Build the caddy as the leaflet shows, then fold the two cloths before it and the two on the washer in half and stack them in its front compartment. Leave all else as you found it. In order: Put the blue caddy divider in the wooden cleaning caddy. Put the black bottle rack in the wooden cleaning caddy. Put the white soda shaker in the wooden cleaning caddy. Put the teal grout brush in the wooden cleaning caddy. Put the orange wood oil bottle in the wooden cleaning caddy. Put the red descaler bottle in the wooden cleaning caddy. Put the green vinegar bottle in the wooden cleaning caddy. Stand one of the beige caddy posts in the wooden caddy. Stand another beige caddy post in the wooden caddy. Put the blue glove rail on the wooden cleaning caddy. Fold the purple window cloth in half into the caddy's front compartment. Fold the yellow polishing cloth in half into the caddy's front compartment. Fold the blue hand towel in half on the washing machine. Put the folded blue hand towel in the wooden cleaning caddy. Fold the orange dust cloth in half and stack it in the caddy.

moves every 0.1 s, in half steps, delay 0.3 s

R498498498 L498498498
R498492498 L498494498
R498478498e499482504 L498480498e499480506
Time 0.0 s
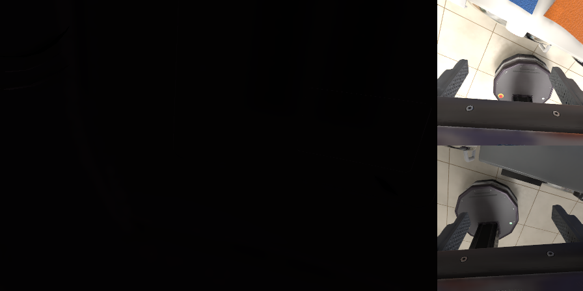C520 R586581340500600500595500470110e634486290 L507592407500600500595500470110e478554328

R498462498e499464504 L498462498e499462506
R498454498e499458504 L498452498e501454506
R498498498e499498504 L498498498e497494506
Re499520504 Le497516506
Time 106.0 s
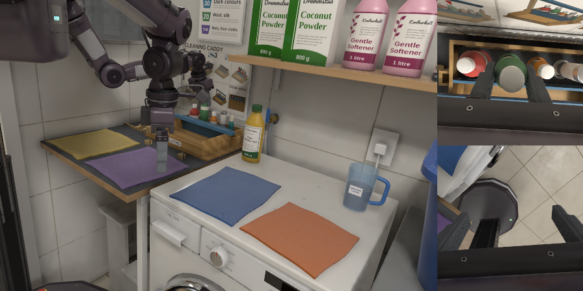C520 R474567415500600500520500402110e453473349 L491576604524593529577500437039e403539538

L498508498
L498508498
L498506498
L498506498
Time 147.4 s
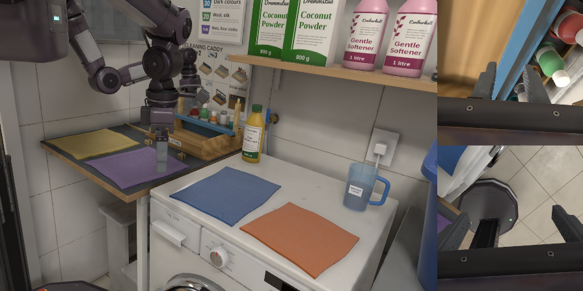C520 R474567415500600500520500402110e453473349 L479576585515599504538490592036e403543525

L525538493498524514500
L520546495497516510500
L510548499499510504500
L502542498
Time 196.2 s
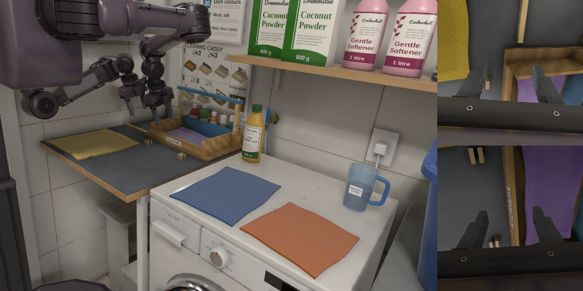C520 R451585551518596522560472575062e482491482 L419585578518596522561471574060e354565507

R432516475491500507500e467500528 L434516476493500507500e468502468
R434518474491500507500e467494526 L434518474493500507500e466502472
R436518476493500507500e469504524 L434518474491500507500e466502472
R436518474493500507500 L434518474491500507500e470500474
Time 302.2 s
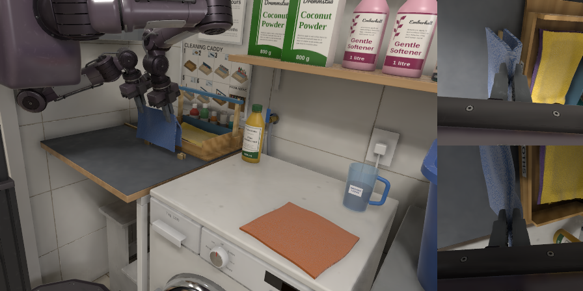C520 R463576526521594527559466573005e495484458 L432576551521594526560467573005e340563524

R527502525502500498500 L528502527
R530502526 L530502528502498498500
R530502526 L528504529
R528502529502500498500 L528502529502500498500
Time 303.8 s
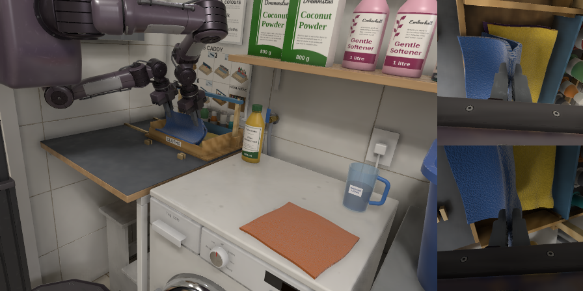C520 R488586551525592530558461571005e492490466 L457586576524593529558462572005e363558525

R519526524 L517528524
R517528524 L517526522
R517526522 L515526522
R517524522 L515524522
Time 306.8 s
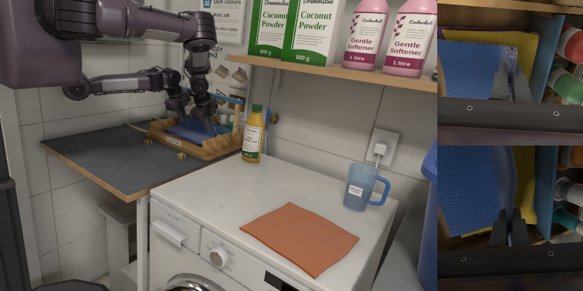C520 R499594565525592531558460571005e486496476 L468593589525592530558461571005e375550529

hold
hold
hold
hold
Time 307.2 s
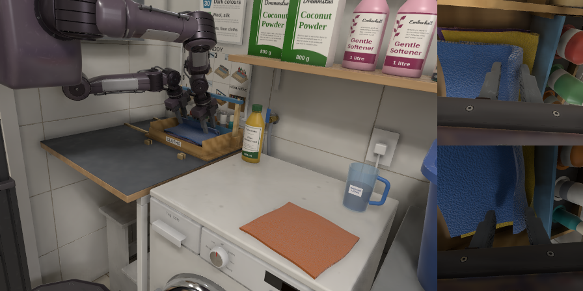C520 R499594565525592531558460571040e486496476 L468594590525592530558461571031e375550529

hold
hold
hold
R500496502 L500496502
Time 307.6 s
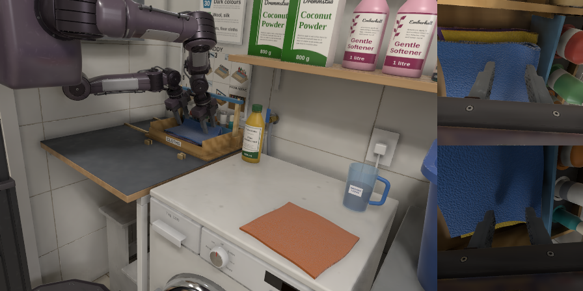C520 R499594565525592531558460571040e486496476 L468594590525592530558461571040e375550529

R505494507 L505494507
R508494511 L508492511
R508494511 L508494511
R505494505
hold
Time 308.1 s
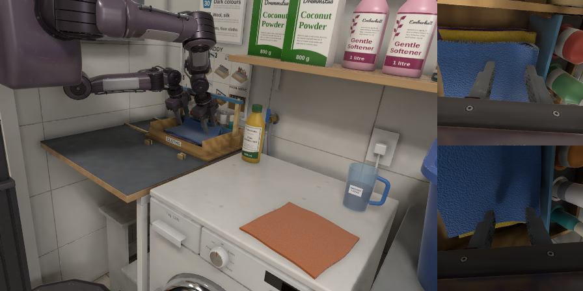C520 R500593566525592531558460571040e485496476 L469593591525592530558461571040e376549529

hold
hold
R493496495498498500500 L494496497
R491496491 L491494493500498500500
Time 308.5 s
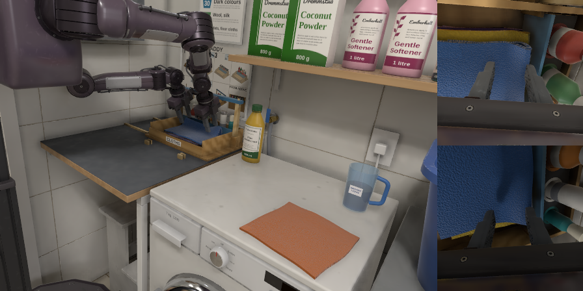C520 R501593567525592531558461571040e484496478 L470593592525592530558461572040e378548530

R486496486 L486496488
R483498480 L484500482
R483506478 L481506480
R484514482 L484514482
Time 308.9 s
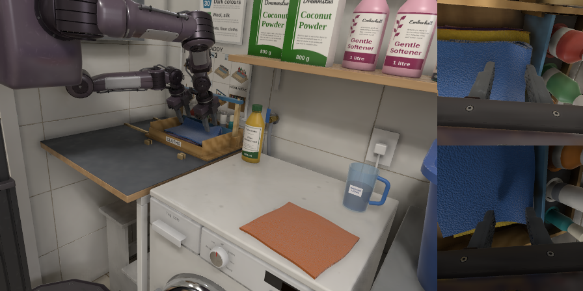C520 R500592567524592530558461572040e485496477 L470592591524592530558461572040e377548530

R488520487 L489518489
R495518493 L493518495
R497512496 L496512499
R498508498 L498508498
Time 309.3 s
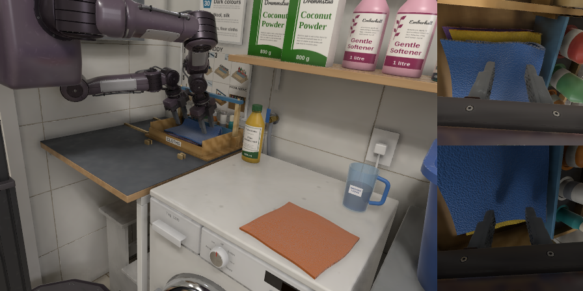C520 R497594563524592530558461572040e487496475 L467594588524592530558461572040e374552528

hold
hold
hold
hold
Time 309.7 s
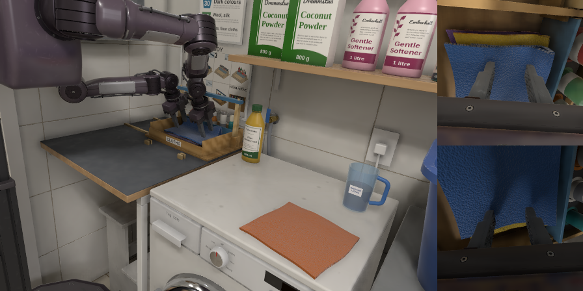C520 R497597562524592530558461572040e486498475 L466597587524592530558461572040e373553527

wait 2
R498500498 L498500498
hold
L498500500
L498500500
L498500500
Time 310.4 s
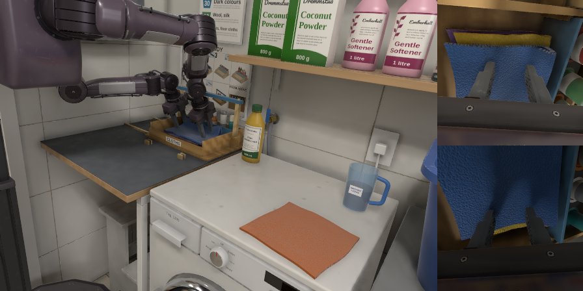C520 R497598562524592530558461572040e486498475 L466598587524592530558461572040e373553527

R498500500
hold
R498498498
L498500498
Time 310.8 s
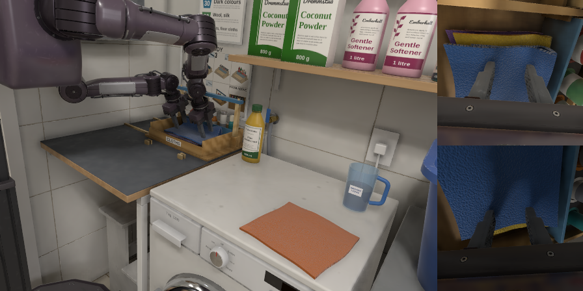C520 R497598562524592530558461572040e486498475 L466598587524592530558461572040e373552527

hold
hold
hold
hold
R498500498 L498500500
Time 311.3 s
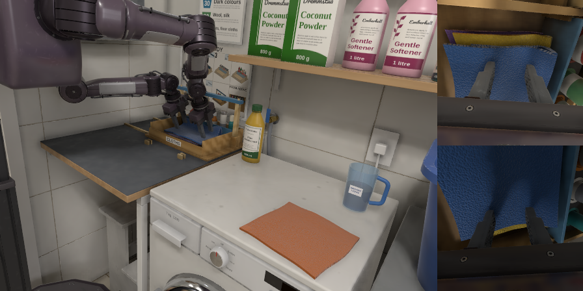C520 R497598562524592530558461572040e486498475 L466598587524592530558461572040e373552527

hold
R498500498
L496500501
R498500498
L498500500
L498500500
R498498500 L498500498
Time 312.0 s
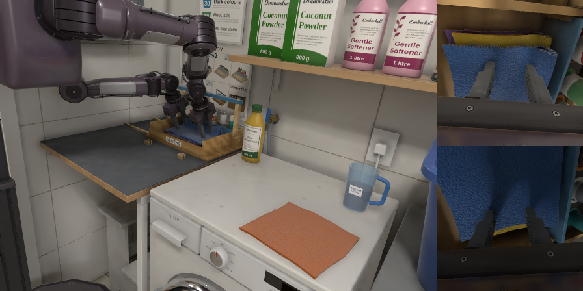C520 R497598562524592530558461572040e486499475 L466599587524592530558461572040e373552527

R498500500 L498500498
L496500499
R495498495 L496500497
R493498493 L493502495
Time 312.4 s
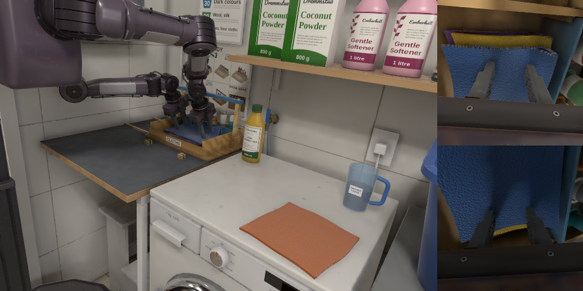C520 R497598562524592530558461572040e486499475 L466599588524592530558461572040e374552527

R493500491 L491502493
R493502491 L491502491
R493502491 L491502491
R491502491 L491502491
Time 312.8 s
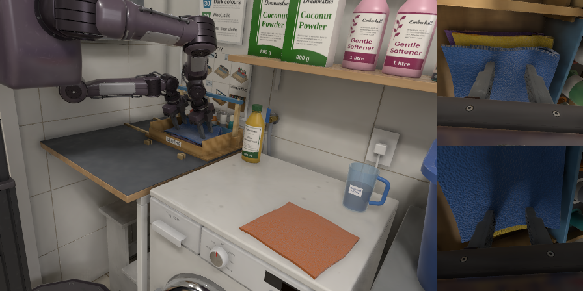C520 R496599562524592530558461572040e486499475 L466600587524592530558461572040e373553527

R491502491 L491502491
R491502491 L491502491
R493502491 L493504493
R493500493 L493504495
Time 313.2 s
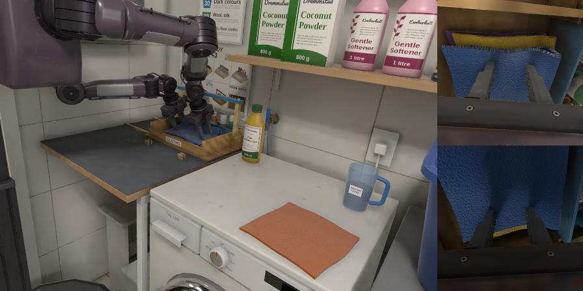C520 R495599560524592530558461572040e487499473 L465600586524592530558461572040e371554526

hold
hold
hold
R498486498 L498486498
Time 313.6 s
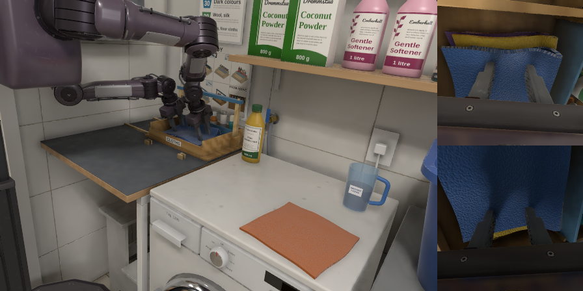C520 R494600559524592530558461572040e488499473 L464601584524592530558461572040e370555525

R498472498500500500503 L496472497500502500504
R496458497 L493458495
R489450491500500500514 L489448491500500500514
R480442483498500500500 L480440483
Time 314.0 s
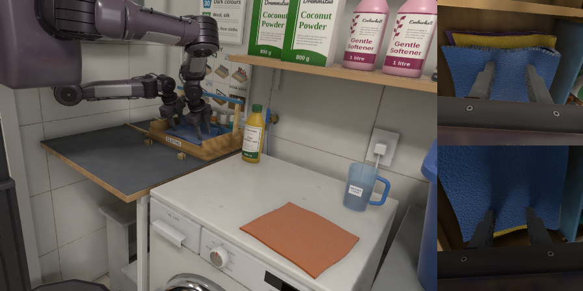C520 R494598558524592530558461572040e488499472 L464599584524592530558461572040e370555525

R467442476494500503523 L464442474496500503516
R447462477491500507500e495476509 L444462475491500507500
R427486479487500512506 L428486477487498512506
R419500482483500512500 L419500480484498514500
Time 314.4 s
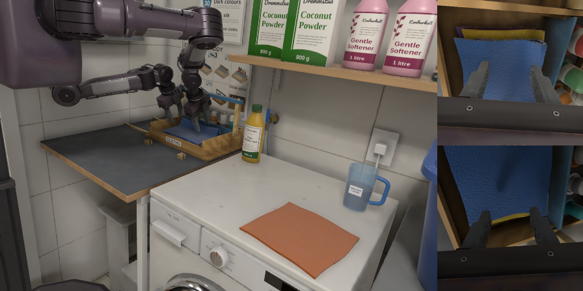C520 R491587556524593529558462572058e490493469 L460588581524592530558462572061e368556526

R419508482481500513506 L419506482483500512506
R425508484483500512500 L423506482483500512500
R431506485485500512504 L429506481485500512504
R442504485489500509500 L441504483489500509500
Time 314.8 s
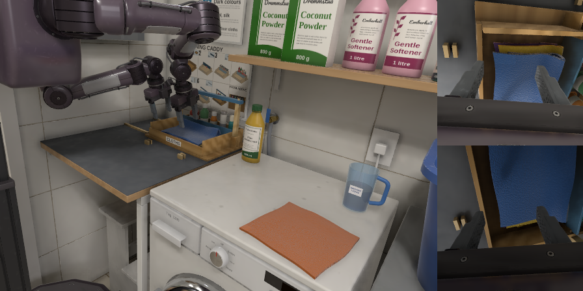C520 R475584552516597520561475576074e488490472 L445585576516597520560474575075e361558524

R454504488491500507500 L454504486491498509500
R466502490493498505500 L466502490493500507500
R477502495495500505500 L477502495495500505500
R487500496 L487500496
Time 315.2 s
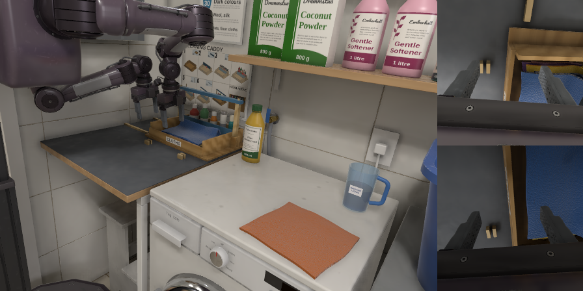C520 R461586549508599510562488577079e484492478 L430586573509599511562486577079e354561521

hold
hold
R500498498
hold
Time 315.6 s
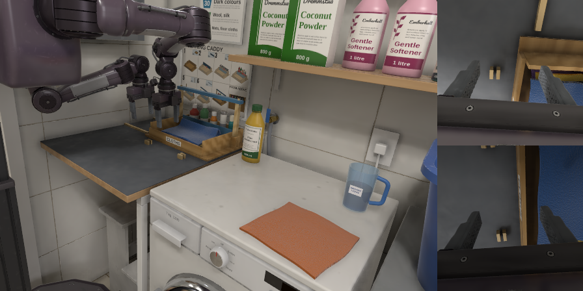C520 R457586548505600506562492578079e482493480 L426587572506600507562491578079e352562520

hold
hold
L500498498
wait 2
L500500498 B497497500
B490489499
B480479499
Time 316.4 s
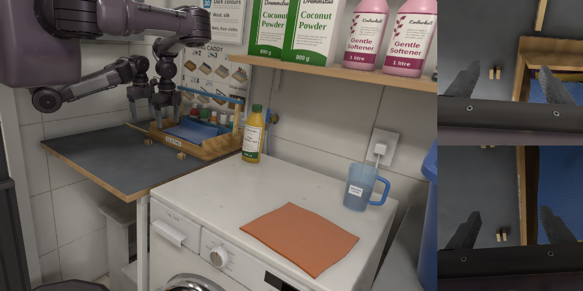C520 R457586548505600506562492578079e482493480 L426586572506600507562491578079e352562520

B470469498
L502492486 B464462498
B462460497
B463462497
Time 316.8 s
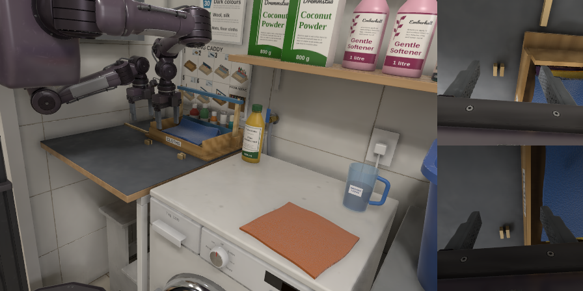C520 R458587540505600506563492578079e484493468 L428587564506600507562491578079e354562509

B468467498
B477475499
B487486499
B496495500
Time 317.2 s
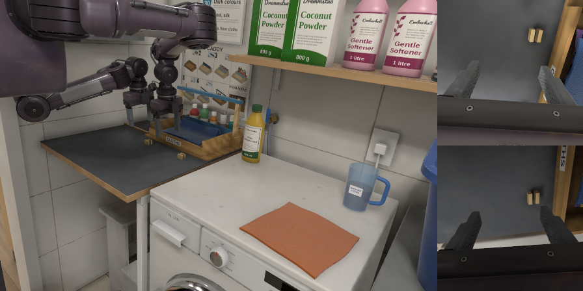C520 R462586516505600507563492577079e487493449 L432586540506600508563491577079e357562490

B501496500
B501489499
B500481497
B500473496
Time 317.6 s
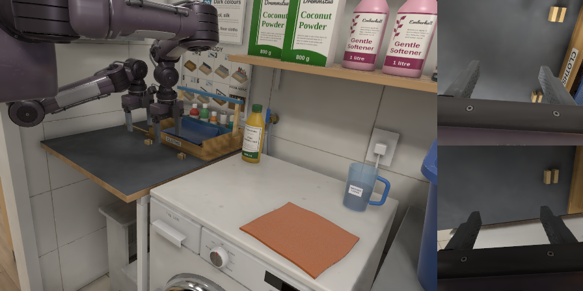C520 R464586506505600507563492577079e488493439 L434586530506600508563491577079e359562480

B500465495
B500459495
B501455494
B501451493
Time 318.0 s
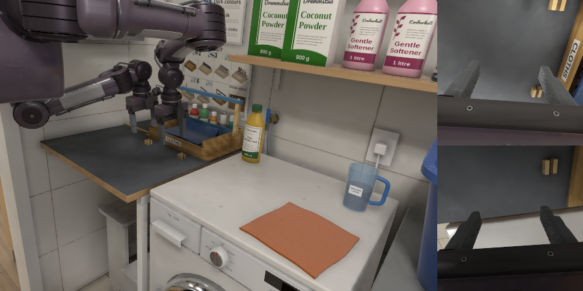C520 R470586502505600506564492576079e495493433 L440587527506600507564491577079e365562476

B501447493
B501443493
B501440492
B500437491
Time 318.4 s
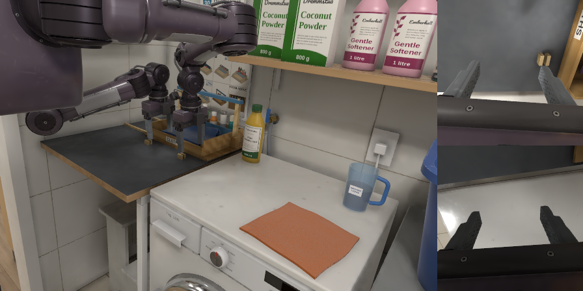C520 R490586485505600506566492575079e515493414 L461587511506600507565491575079e387562460

B500436491
B501436492
B501437492
B501438492
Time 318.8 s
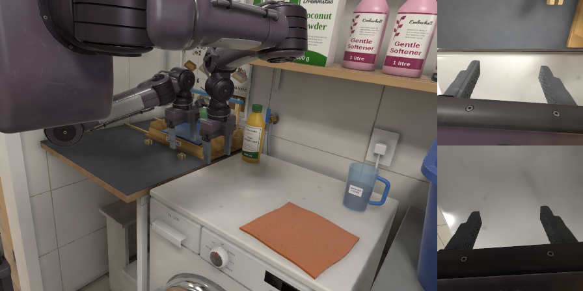C520 R514586465505600506568492573079e537493393 L485587491506600507567491574079e410562442

B501440492
B501443492
B501447493
B501450493
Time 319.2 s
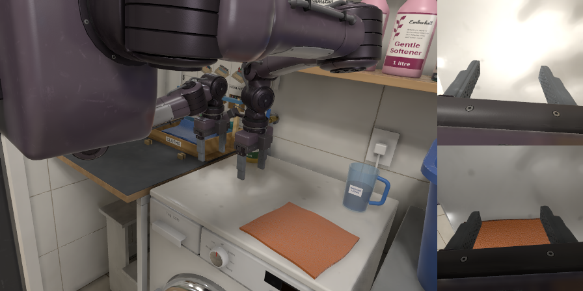C520 R534586446505600506569492572079e553493376 L506587473506600507569491572079e427562428

B501455494
B501461495
B500467496
B500474496
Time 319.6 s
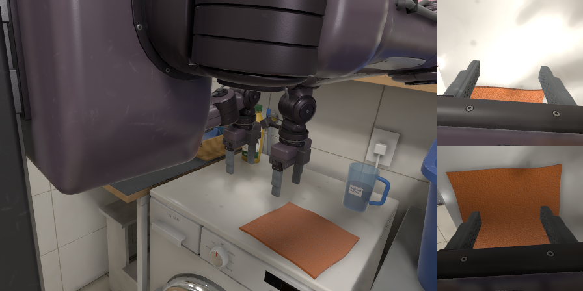C520 R554586427506600506571492570079e571493357 L527586454506600507570491570079e447562412

B500481497
B500487498
hold
hold
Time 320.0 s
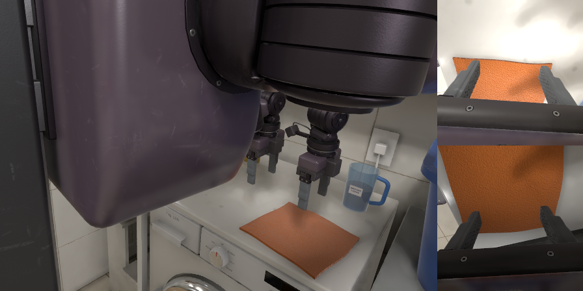C520 R566586415505600506572492569079e582493345 L539586442506600507571491569079e459562401

hold
hold
hold
hold
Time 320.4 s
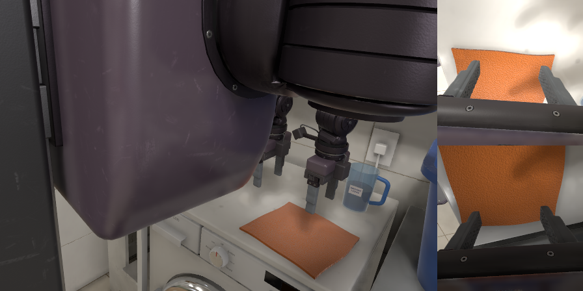C520 R569586412506600506572492569079e585493342 L541587440506600507572491569079e461562399

hold
hold
hold
R499506496 L499506496
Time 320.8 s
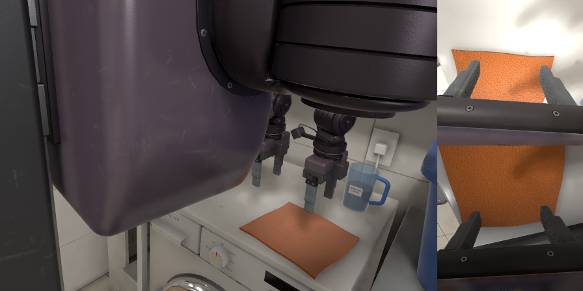C520 R569586413506600506572492569079e585493342 L541587440506600507572491569079e461562399

R503514494498500502500 L503514494498500502500
R509522489 L509522491496500503500
R510530487498500502503 L513528488496500503503
R514538484497500504500 L514536486497500504500
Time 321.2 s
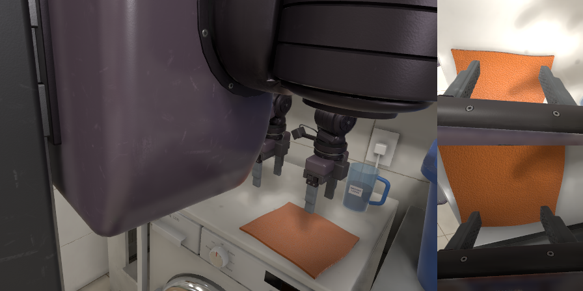C520 R569587412506600506572492569079e585494342 L541587440507600506572491569079e461562399

R516542482495500505500 L516542484497500504500
R514546482 L514544484495500505500
R512544484496500503503 L514544484495502505503
R512542484496500503503 L512542486
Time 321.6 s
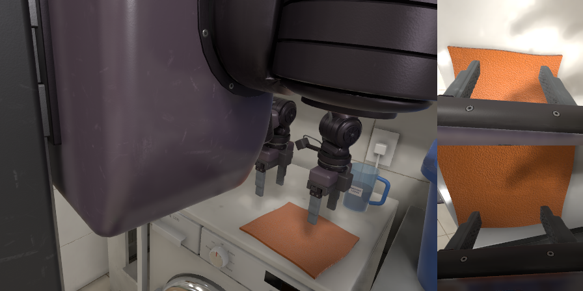C520 R571594410503600503572495569079e585497341 L544594438503600504572495569079e464562397

R510540487498500502503 L508540487
R506534487 L507534489
R505526491 L505526491
R503518494 L503518494500500500500
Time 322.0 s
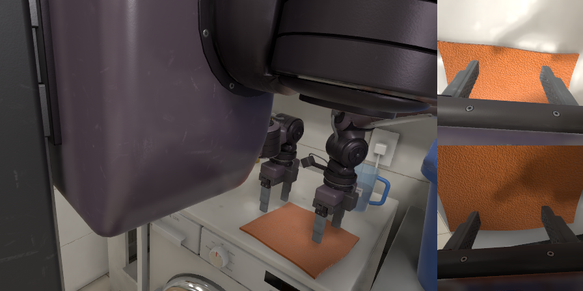C520 R575604407501600500572500569082e585502341 L548604435500600500573500569082e467561395

R501512496 L501512496
L500506498
R498500498
R498498498500500500497 L496498499500500500497
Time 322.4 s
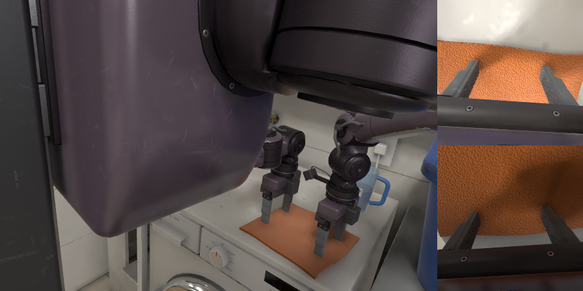C520 R576611405500600500572500569082e584506340 L549611433500600500573500569082e468561394

L498498498500500500496
L498498498500500500509
hold
hold
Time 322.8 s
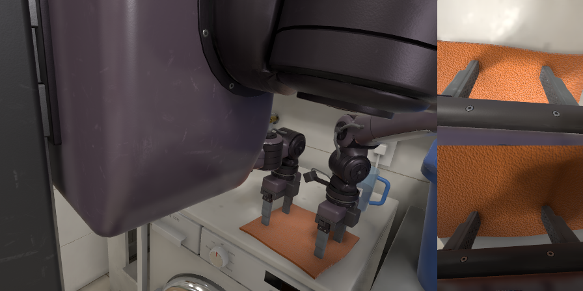C520 R577611405500600500572500569079e584506340 L550611433500600500573500569082e468561394

hold
hold
R498498498500500500503
hold
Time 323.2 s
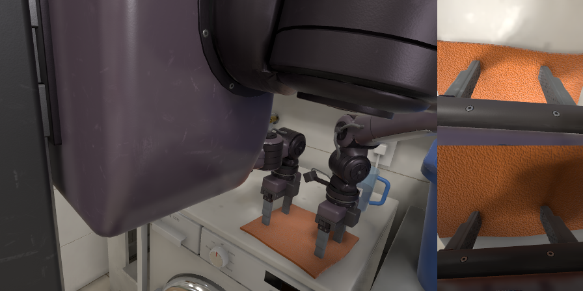C520 R577611405500600500572500569079e584506340 L550611433500600500573500569081e468561394

hold
R498500498 L498502500
R498504498 L498504500
R498506498502500500497 L498506498
R498508498 L498508498
hold
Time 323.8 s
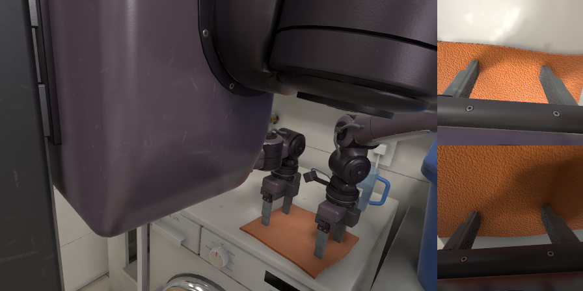C520 R577612405500600500572500569082e584506340 L550612433500600500573500569081e468561394

R498506498498500500496
L498508500
R500506498500500500503
L498508498
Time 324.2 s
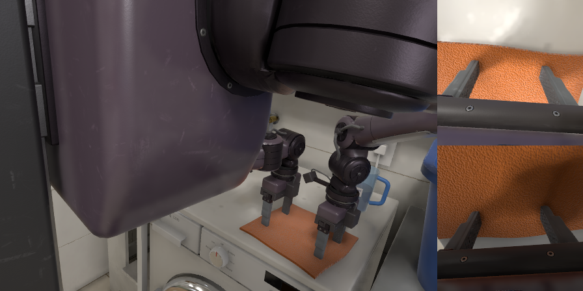C520 R576612405500600500572500569078e584507340 L550612433500600500573500569081e468561394

hold
R500506498500500500495 L498508498500500500490
L498508498500500500490
R498506498500500500490 L498508498500498500490
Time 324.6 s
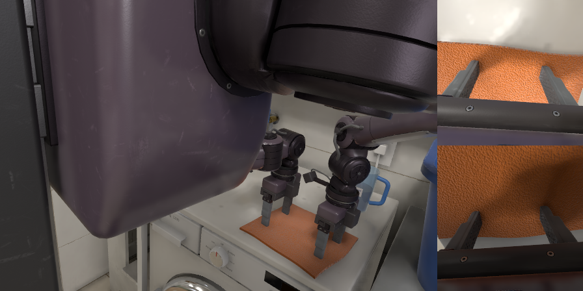C520 R576612405500600500572500569078e584507340 L550612433500600500573500569081e468561394

R498506498500500500490
R497504496500500500495 L498506500500500500500
R499506496500500500504 L498508498500500500503
R499506496500500500496 L498508498500500500496
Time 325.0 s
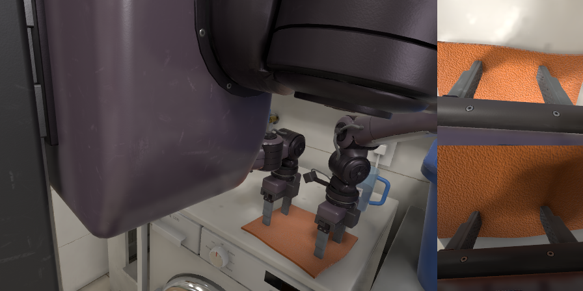C520 R576612405500600500572500569071e584507340 L550612433500600500572500569071e468561394

hold
hold
L496506499500500500491
R500506498498500500492
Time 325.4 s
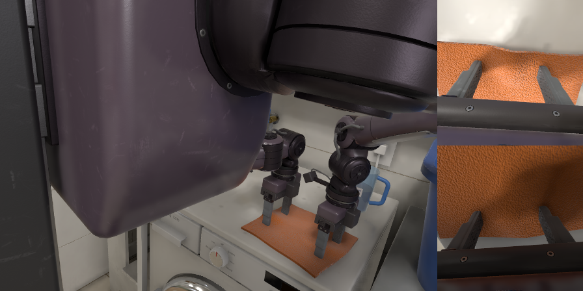C520 R576612405500600501572500569075e584507340 L550612433500600500572500569074e468561394

L498508498500500500503
R499506496500500498494 L498508498500500500495
hold
hold
